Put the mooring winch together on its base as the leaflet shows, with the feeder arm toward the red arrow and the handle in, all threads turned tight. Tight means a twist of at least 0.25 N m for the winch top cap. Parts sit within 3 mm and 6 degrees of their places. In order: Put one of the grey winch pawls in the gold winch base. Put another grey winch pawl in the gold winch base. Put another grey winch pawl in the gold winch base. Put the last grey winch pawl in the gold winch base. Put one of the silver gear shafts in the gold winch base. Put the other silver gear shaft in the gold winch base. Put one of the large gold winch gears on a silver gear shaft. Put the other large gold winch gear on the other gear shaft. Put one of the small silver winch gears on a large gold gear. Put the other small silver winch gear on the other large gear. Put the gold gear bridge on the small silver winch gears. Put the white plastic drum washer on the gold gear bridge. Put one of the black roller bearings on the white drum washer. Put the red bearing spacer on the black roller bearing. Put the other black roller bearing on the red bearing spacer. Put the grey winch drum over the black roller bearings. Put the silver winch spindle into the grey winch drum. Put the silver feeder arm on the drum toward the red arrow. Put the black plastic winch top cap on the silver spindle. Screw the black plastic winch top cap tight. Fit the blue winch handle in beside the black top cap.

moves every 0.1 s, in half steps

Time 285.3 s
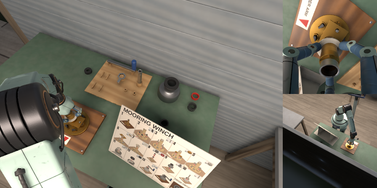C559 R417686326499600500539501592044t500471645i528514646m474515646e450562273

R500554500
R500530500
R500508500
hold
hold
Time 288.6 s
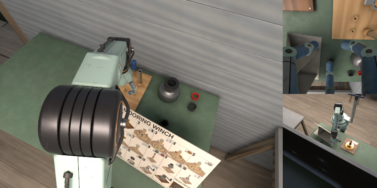C559 R483659350499600499580501560056t500464647i531518647m468518647e478557271

R603512525501524498500
R604516523501524498500
R605522518500524498500
R607526516500524498500
R604530513501524498500
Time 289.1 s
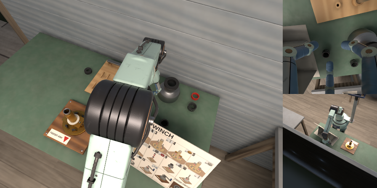C559 R512664355499600499592501540056t500464647i531518647m468518647e490564278

R603536509502524500500
R600540505500524500500
R597542504500524498500
R599544503501524498500
R599544501501522498500
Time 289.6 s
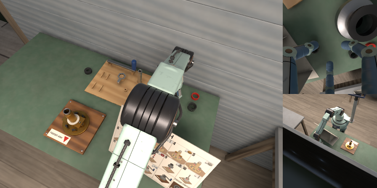C559 R540676356499600500598501518056t500464647i531518647m468518647e504576284

R599546501501522498500
R599546501502524500500
R599544501500524500500
R599546501500524498500
R597548502501522498500
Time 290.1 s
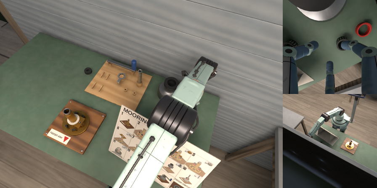C559 R567688356499600499600501495056t500464647i531518647m468518647e520595288

R589546502501520498500
R562550500501514498500
R531550501501508498500
R511530502
R502510501500500500500
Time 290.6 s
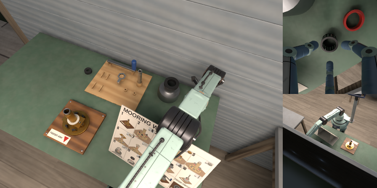C559 R579699356500600500599500486056t500464647i531518647m468518647e528613289

hold
hold
R500518498t500498500i502501500m499501500
R498536499
R498540499
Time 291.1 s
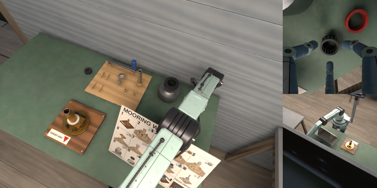C559 R578704356500600500599500486059t500463647i532519647m468519647e528615289

R500536498
R500534500
R500530500
R500516500
hold
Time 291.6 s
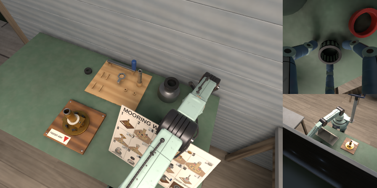C559 R578711356500600500599500486060t500462647i533519647m468519647e528620290

R500500500
hold
Rt500505500i495497500m505497500
hold
Rt500505500
Rt500505500i495497500m505497500
Rt500505500i495497500m505497500
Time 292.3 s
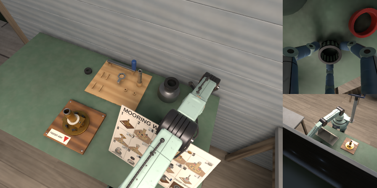C559 R578711356500600500599500486048t500468647i528516647m473516647e528620290

Rt500505500m505497500
Rt500502499i497498499m503498499
Rt500506497i491495496m509495496
Rt500510496i486492494m514492494
Rt500511496i486492494m514492494
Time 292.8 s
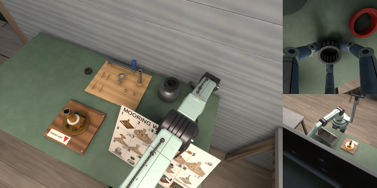C559 R578711356500600500599500486043t500470646i525515646m475514647e528620290

R500498500
R500486500
R500474500
R500470500
R500472500
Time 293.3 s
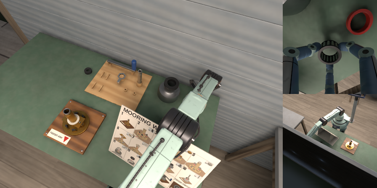C559 R578706356500600500599500486043t500470646i525515646m475514646e528617290

R500484500
hold
hold
R476482495500494500500
R453462491500488500500
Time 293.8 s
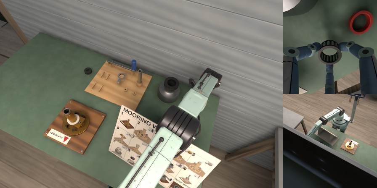C559 R575702355500600500599500490043t500470646i525515646m475514646e527612289

R433444487500484500500
R423440485500482500500
R420436484500480500500
R418438484498478500500
R418436484498478500500
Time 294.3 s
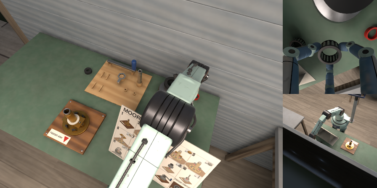C559 R554685351501600500600499508043t500470646i525515646m475514646e515585285

R418434484499480502500
R418436484499480502500
R418436484498478500500
R418434484498478500500
R418436484499480502500
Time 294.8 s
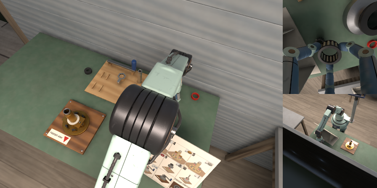C559 R531668347501600500596499528043t500470646i525515646m475514646e501566276

R416438485500478502500
R414440485500478502500
R414446483499478502500
R410452482498478500500
R406460483498478500500
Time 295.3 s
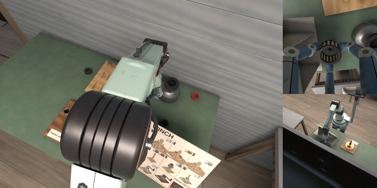C559 R507653342501600501588499548043t500470646i525515646m475514646e488554266

R405466481499478502500
R403474482499478502500i488491495m514493494
R399482481500478502500
R399492481500478502500
R399498481499478502500
